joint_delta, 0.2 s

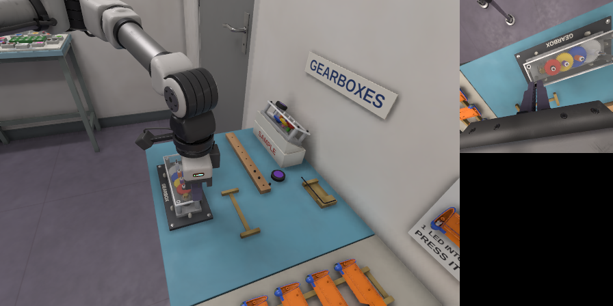R joints -10 94 101 121 92 78 118, 509 -314 66, 0 0 -100, 75 66 0, 5. Torso joints 646. Base. Camera 241 -512 444, 70 33 -63, 47 -88 5

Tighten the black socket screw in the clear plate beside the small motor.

R502505504500497494799495
